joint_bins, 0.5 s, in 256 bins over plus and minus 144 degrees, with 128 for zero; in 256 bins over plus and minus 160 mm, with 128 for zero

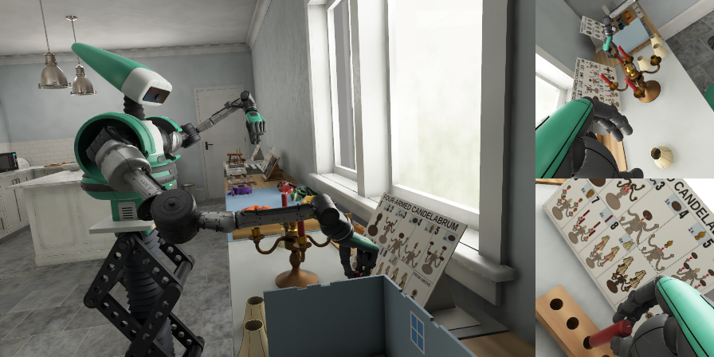R joints 47 39 -36 61 68 -57 -29, 616 -321 141, -1 0 -100, 87 49 -1, 13, tips 14 32 124, 24 59 126, 6 59 125, -10 43 56, -22 42 51. L joints 81 84 -52 88 123 -101 -59, 381 421 465, 0 0 -100, -28 96 0, 41, tips 15 -19 124, 24 -75 126, 6 -75 125, -10 -40 66, -21 -39 60. Torso joints 360. Base. Camera 396 -1133 538, 2 99 -16, 100 -3 -8

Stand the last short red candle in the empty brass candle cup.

128 131 129 135 129 123 130 0 129 129 127 128 128 128 128 128 128 128 128 128 128 128 128 128 128 128 128 128 128 128 111 128 128 128 128 128 128 128 128 128 128 128 128 128 128 128 128 128 128 128
